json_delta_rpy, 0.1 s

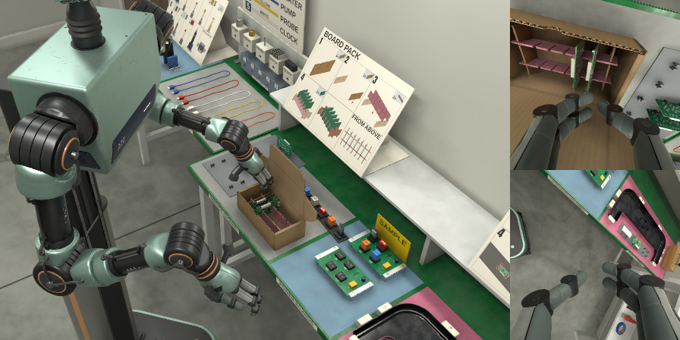R 440 -216 291, 47 15 -87, 89 -8 46, 20, tips 0 -19 145, 12 18 146, -12 18 146. L 329 359 111, 31 25 -92, -82 56 -12, 5, tips 0 11 145, 12 -10 146, -12 -10 147. Base. Camera 656 -916 1341, -20 72 -67, 96 26 0

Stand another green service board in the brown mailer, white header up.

{"right": {"position": {"x": -0.3, "y": 0.2, "z": 0.2}}, "left": {"position": {"x": -19.8, "y": 8.4, "z": 7.9}, "rotation": {"roll": 0.0, "pitch": -1.3, "yaw": 3.2}}}
